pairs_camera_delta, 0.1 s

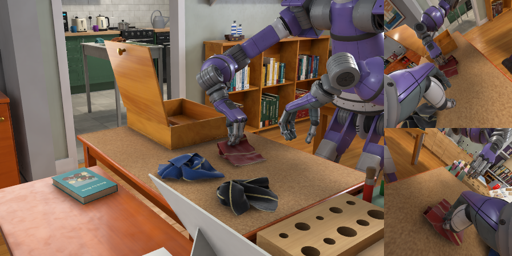R 141 41 1250, 1 95 30, 68 21 -71, 0, tips 14 37 125, 21 49 125, 2 48 125, -13 47 122. L 299 23 1058, 1 95 30, 70 21 -68, 31, tips 15 -24 125, 21 -70 125, 4 -70 125, -13 -70 122. Base. Camera 1239, -1 -95 -30

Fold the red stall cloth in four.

R: position x=-5 y=+3 z=+8 rotation rx=+0.1 ry=+0.0 rz=+0.0 thumb thumb_x=+5 thumb_y=+33 thumb_z=-16 index index_x=-2 index_y=-18 index_z=-9 middle middle_x=+2 middle_y=-8 middle_z=-5 ring ring_x=+0 ring_y=+1 ring_z=+0 | L: position x=+0 y=+0 z=+0 grip=+1 thumb thumb_x=+0 thumb_y=+0 thumb_z=+0 index index_x=+0 index_y=+0 index_z=+0 middle middle_x=+0 middle_y=+0 middle_z=+0 ring ring_x=+0 ring_y=+0 ring_z=+0
